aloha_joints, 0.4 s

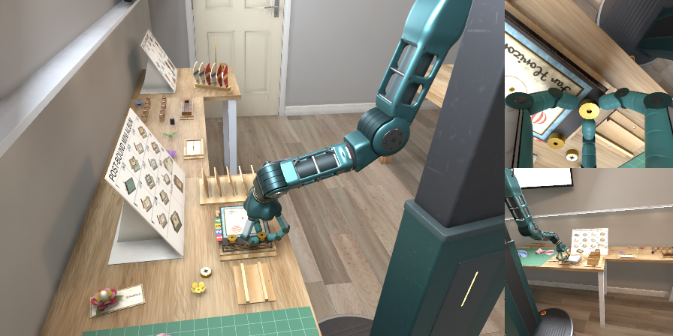R joints -84 7 69 -41 -76 -85, 186 316 27, 0 0 -100, -100 2 0, 31, tips 0 -24 136, 21 12 136, -20 12 136. Torso joints 826. Base. Camera -529 586 709, 81 -27 -52, -31 -95 1
[-1.459, 0.120, 1.197, -0.718, -1.319, -1.479, 0.21, 0.000, -0.024, 0.136, 0.021, 0.012, 0.136, -0.020, 0.012, 0.136, 0.826, 0.000, 0.000, 0.000]

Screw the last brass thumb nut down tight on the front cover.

[-1.364, -0.030, 1.371, -0.513, -0.804, -2.296, 0.21, 0.000, -0.024, 0.135, 0.021, 0.012, 0.136, -0.020, 0.012, 0.136, 0.826, 0.000, 0.000, 0.000]
